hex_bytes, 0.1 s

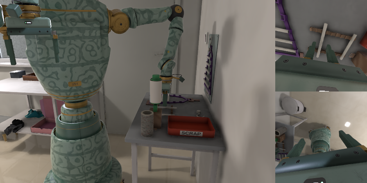R -314 77 589, 0 100 0, -94 0 -35, 110. L 146 371 984, -1 100 0, -19 0 -98, 33. Base. Camera 416, 0 30 96, 100 1 0

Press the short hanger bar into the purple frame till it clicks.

8008008008008008000007FE80286E7E980A7FFB24800800800
